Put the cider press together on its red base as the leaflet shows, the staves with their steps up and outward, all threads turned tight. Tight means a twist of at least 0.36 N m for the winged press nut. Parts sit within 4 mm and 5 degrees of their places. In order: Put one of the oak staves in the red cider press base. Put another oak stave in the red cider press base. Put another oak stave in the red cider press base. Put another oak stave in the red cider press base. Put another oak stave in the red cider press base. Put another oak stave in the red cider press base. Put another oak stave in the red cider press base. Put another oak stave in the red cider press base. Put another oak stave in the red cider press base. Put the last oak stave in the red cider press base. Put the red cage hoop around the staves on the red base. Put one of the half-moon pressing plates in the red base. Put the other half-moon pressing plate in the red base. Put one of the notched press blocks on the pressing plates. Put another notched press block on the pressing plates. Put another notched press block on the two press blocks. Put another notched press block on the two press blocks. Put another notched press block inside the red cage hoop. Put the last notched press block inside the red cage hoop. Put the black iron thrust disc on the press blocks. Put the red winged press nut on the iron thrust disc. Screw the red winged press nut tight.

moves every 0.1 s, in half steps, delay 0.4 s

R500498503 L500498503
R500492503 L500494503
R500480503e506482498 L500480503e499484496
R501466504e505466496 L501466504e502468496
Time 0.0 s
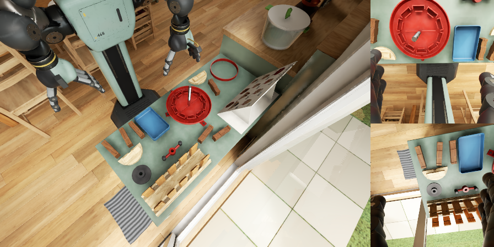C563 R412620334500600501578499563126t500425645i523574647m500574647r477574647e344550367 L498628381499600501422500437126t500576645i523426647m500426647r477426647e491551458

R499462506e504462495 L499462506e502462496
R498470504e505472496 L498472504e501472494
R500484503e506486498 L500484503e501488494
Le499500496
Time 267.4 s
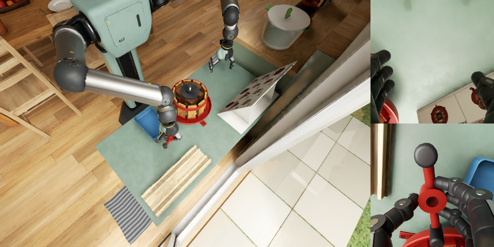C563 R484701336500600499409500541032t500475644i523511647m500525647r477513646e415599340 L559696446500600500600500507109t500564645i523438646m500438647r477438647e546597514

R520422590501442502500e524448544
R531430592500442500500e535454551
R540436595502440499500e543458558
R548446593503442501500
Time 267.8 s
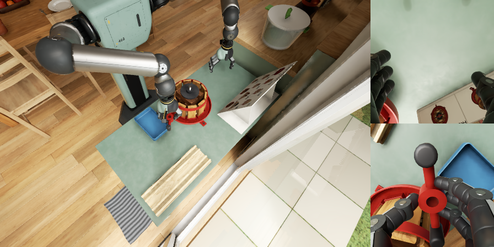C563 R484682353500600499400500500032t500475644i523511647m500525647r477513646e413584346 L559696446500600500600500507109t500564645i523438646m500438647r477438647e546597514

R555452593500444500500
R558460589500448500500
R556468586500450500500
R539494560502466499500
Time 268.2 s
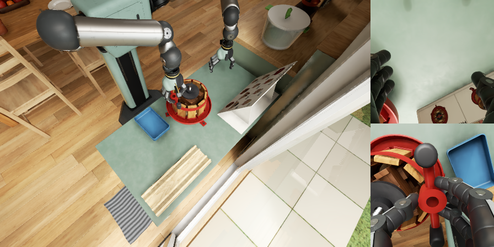C563 R491667373500600499410500456032t500475644i523512647m500525647r477513646e419573356 L559696446500600500600500507109t500564645i523438646m500438647r477438647e546597514

R519516529502482499500
R503516505
hold
R496496500
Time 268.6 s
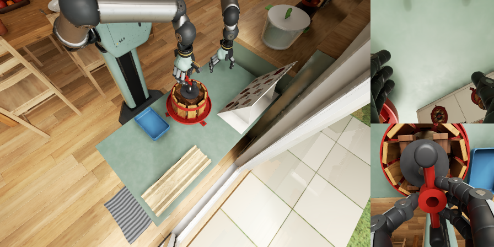C563 R504659393500600499435499424032t500475644i523511647m500525647r477513646e432568373 L559696446500600500600500507109t500564645i523438646m500438647r477438647e546597514

Rt500525490m500485495
hold
hold
R502500484
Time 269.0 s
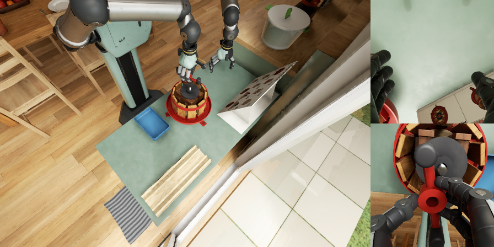C563 R506662396500600500442500419032t500475644i523511647m500525647r477513646e435570375 L559696445500600500600500507109t500564645i523438646m500438647r477438647e546597514

R506504470498500501500
R507510467
R508514468498500501500
R503514479
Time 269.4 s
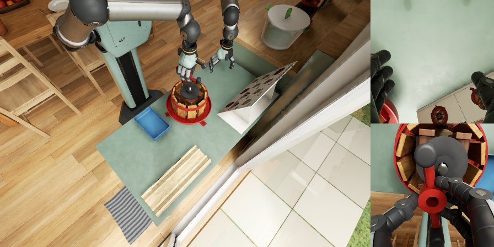C563 R506661397500600500442500419032t500475644i523511647m500524647r477513646e435570375 L559696446500600500600500507109t500564645i523438646m500438647r477438647e546597514

R497512492
R496506501
hold
hold
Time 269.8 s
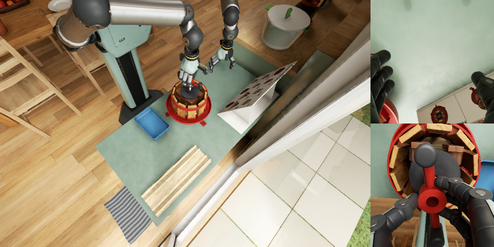C563 R509664390499600499442499419032t500475644i523511647m500524647r477513646e436571374 L559696446500600500600500507109t500564645i523438646m500438647r477438647e546597514

R497500502500518500500
R497500502500540500500
R497500499500564500500
R497500499500586500500
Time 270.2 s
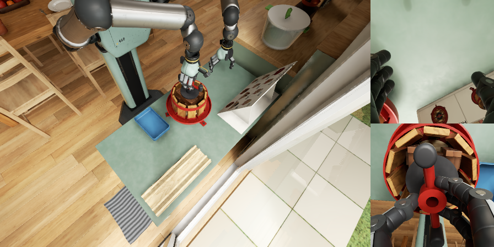C563 R509666389499600499442498419032t500475644i523511647m500524646r477513646e437572374 L559696446500600500600500507109t500564645i523438646m500438647r477438647e546597514

R497500502502598499500e506512494
R497500502502604499500e503506498
R498500501502604499500e504506499
R498500501502604499500e503502501
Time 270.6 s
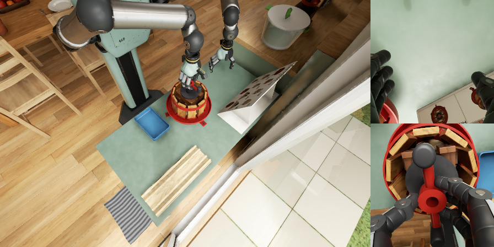C563 R509666389498600499422498438032t500475644i523511647m500524646r477513646e438574373 L559696446500600500600500507109t500564645i523438646m500438647r477438647e546597514

R498500501500606500500
R498500501500602500500e504508495
R498500501501602497500e499504496
R498500501501594497500e499500498
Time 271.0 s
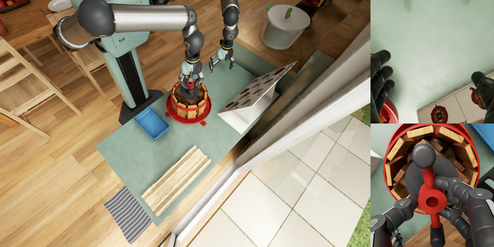C563 R509666389498600500401498510032t500475644i523511647m500524646r477513646e438576371 L559696446500600500600500507109t500564645i523438646m500438647r477438647e546597514

R498500501502558499500r500484494
hold
hold
R498500501499500498500
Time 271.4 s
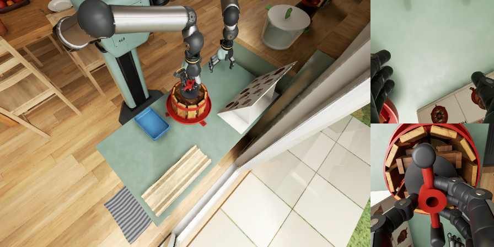C563 R509666389499600501437498578032t500475644i523511647m500524646r477513646e438577370 L559696446500600500600500507109t500564645i523438646m500438647r477438647e546597514

hold
hold
R500500500500498500500t500519493i500490496m500489496r500488495
Rt500507499i500496499m500496499r500496499
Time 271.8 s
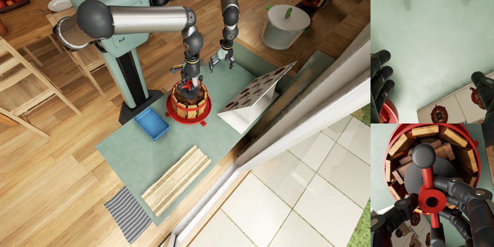C563 R509666389499600502459498591032t500475644i523511647m500524646r477513647e438577370 L559696446500600500600500507109t500564645i523438646m500438647r477438647e546597514

Rt500499500i500501500m500501500r500501500
hold
Ri500501500m500501500r500501500
Rt500500499m500501500r500501500
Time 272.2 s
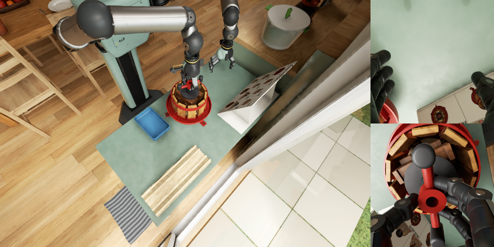C563 R509666389499600502459498591032t500475644i523511647m500524646r477513647e438577370 L559696446500600500600500507109t500564645i523438646m500438647r477438647e546597514

R497500502t500498500i500503500m500503500r500503500
R494500506t500493500i500509499m500506500r500509499e500496504
R492500510t500488500i500516499m500509500r500515499
R492498513t500484500i500519500m500511500r500518500
R493498514t500486500i500518500m500512500r500516500
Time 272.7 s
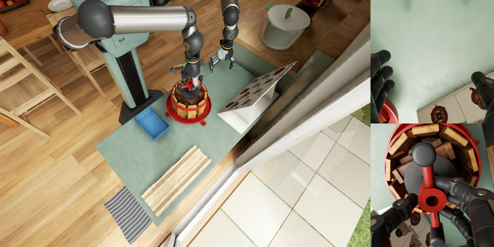C563 R509666389499600501459498591037t500472644i523513647m500527646r477516647e438577370 L559696446500600500600500507109t500564645i523438646m500438647r477438647e546597514

R493498514t500489500i500516500m500512500r500514500
R491498515t500490500i500514500m500512500r500512500
R488498515t500490500i500512500m500511500r500512500
R485498514t500489500i500512500m500511500r500512500
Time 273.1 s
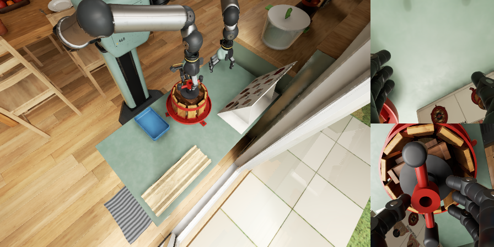C563 R508667391499600501459498591059t500460645i523530647m500537647r477531646e437576370 L559696446500600500600500507109t500564645i523438646m500438647r477438647e546597514

R482498512t500487500i500511500m500511500r500512500
R472500511t500486500i500512500m500512500r500511500
R463500512t500488500i500511500m500512500r500511500
R458498516t500488500i500511500m500510500r500511500
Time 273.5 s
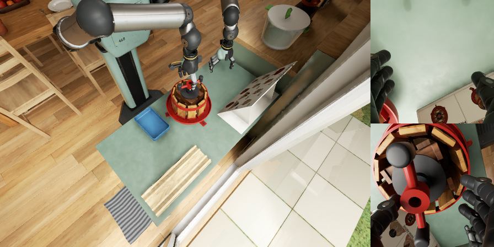C563 R507667395499600501459498591085t500448645i523547647m500551647r477547647e437576370 L559696446500600500600500507109t500564645i523438646m500438647r477438647e546597514

R455498522t500489500i500511500m500508500r500510500
R458500534t500493500m500506500r500510500
R466500546t500497500i500507500r500507500
R483502559m500502500r500504500
